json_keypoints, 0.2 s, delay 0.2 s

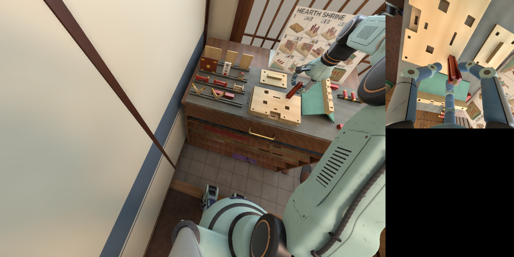R 606 -114 132, 5 1 -100, 99 -11 5, 37, tips 0 -26 146, 23 13 146, -23 13 147. Base. Camera 30 228 641, 40 12 -91, 30 -95 0
{"arm": {"points": [599.8, -115.8, 251.8, 577.2, -111.0, 130.6, 633.9, -117.2, 133.2], "thumb": [0.0, -26.5, 146.3], "index": [23.2, 13.3, 146.2], "middle": [-22.9, 13.2, 146.9]}, "base": [0.0, 0.0, 0.000]}

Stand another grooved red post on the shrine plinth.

{"arm": {"points": [599.9, -115.4, 263.6, 576.9, -110.6, 142.5, 634.0, -116.8, 145.0], "thumb": [0.0, -27.3, 145.9], "index": [23.3, 13.9, 146.3], "middle": [-22.7, 13.3, 147.0]}, "base": [0.1, 0.1, 0.000]}
